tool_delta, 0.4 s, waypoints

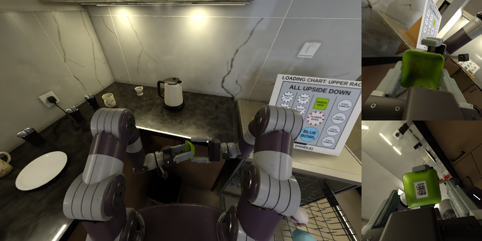R 61 502 331, -100 7 7, 2 86 -51, 94. L 33 506 329, 94 1 33, 29 -46 -84, 71. Base. Head 0 43. Camera 1463, 0 68 73, 100 0 0

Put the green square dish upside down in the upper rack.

R500500521501501500500 L500500500500500500490 B500500500
